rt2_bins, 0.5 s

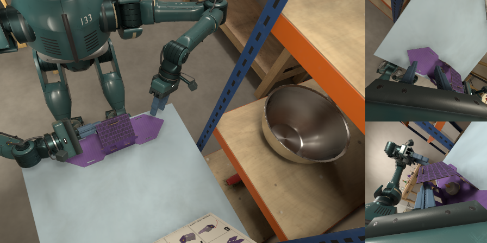R 422 14 95, -22 97 -8, 70 10 -71, 1. L 417 217 101, 30 -30 -90, 50 -76 42, 44. Base. Camera 845 12 824, -42 32 -85, 36 92 16

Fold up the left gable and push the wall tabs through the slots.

0 128 125 128 135 129 128 255 133 141 103 146 149 63 153 128 128 128
